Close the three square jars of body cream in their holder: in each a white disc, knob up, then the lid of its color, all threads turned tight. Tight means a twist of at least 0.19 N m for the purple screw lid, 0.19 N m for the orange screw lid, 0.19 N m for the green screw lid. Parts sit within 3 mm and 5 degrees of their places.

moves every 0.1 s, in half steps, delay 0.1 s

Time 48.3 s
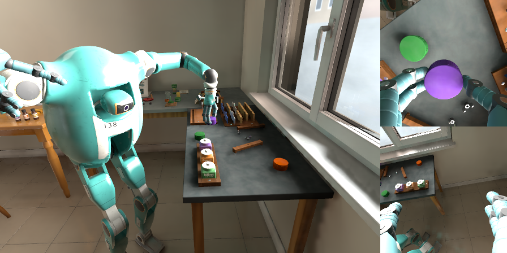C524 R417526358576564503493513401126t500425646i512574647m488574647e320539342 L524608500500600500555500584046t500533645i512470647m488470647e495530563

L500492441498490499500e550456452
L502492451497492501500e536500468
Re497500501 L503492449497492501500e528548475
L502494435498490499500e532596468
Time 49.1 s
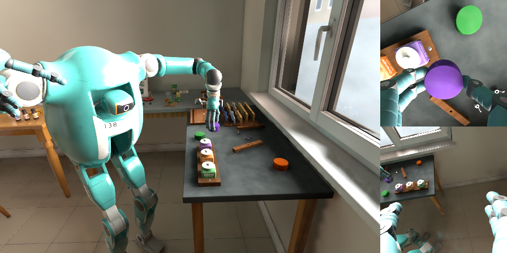C524 R417526358576564503493513401126t500425646i512574647m488574647e320539342 L525604471500600500542500591046t500533645i512470647m488470647e512546544

hold
hold
L500500500
hold
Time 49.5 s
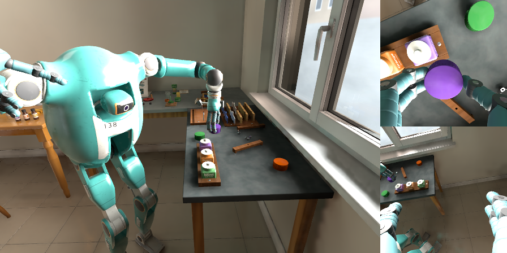C524 R417526358577564503493513401126t500425646i512574647m488574647e320539342 L525604469500600500541500591046t500533645i512470647m488470647e512547542

L488502493500498500500
L473504482500496500500
L458508471500496500500
L448512464500496500500
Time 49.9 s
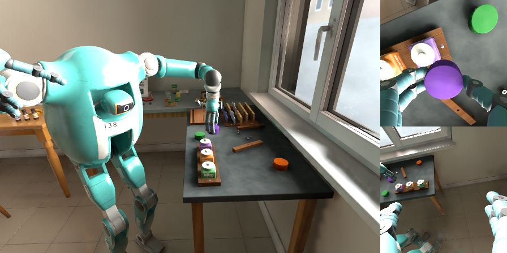C524 R417526358576564503493513401126t500425646i512574647m488574647e320539342 L521604466500600500540500592046t500533645i512470647m488470647e513551539

L455522469500496500500
L472530479
L487530490500498500500
L495526498
